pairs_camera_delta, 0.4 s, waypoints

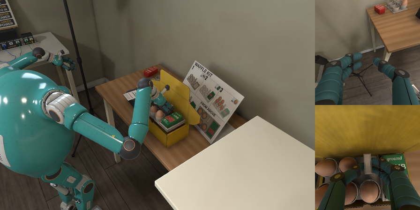R 56 17 1223, 48 45 75, 57 49 -66, 10, tips 0 -12 145, 12 14 146, -12 15 147. L -584 -269 1585, 68 24 70, 35 73 -58, 26, tips 0 22 145, 12 -21 147, -12 -21 146. Base. Camera 916, 0 -78 -62

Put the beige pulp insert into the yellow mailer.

R: position x=-1 y=+23 z=+19 rotation rx=-0.1 ry=-0.1 rz=+0.2 grip=-10 thumb thumb_x=+0 thumb_y=+27 thumb_z=-16 index index_x=+0 index_y=-24 index_z=-11 middle middle_x=+0 middle_y=-24 middle_z=-12 | L: position x=+0 y=+0 z=+0 grip=-1 thumb thumb_x=+0 thumb_y=+0 thumb_z=+0 index index_x=+0 index_y=+0 index_z=+0 middle middle_x=+0 middle_y=+1 middle_z=+0 | base forward=+0 left=+0 turn_left=+0.0
